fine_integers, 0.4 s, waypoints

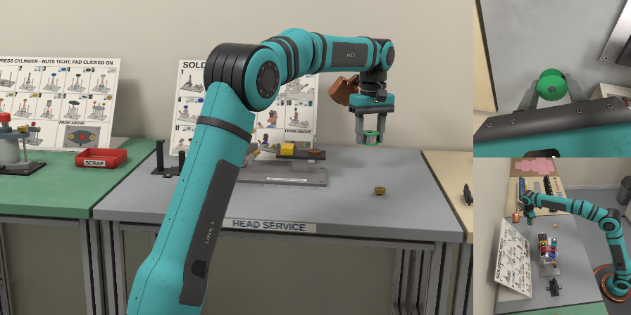R 885 -120 84, 0 -1 -100, -72 69 -1, 49. Camera -568 -568 468, 82 49 -28, 51 -86 0
88513,-12017,8436,-12288,28909,-97,4915

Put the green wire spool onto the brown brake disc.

78434,-7480,17194,-17235,26318,-78,3916
